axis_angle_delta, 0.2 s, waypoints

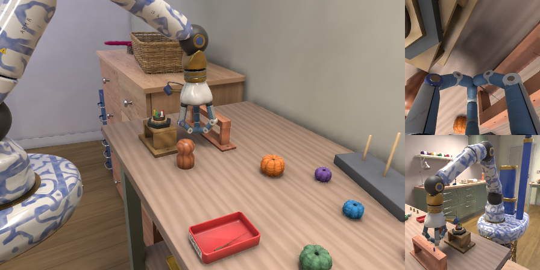R 544 -47 39, 3 -7 -100, 100 0 3, 1, tips 0 -7 132, 9 4 133, -8 4 133. Base. Camera 135 -683 391, 50 75 -43, 84 -54 3

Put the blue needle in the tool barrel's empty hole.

position: -0.9 0.4 0.5; rotation: -0.38 0.57 0.73 9.5; gripper: 0.0; thumb: 0.0 0.2 -0.1; index: -0.5 -0.2 -0.3; middle: 0.5 -0.2 -0.3
base: 0.0 0.0 0.0
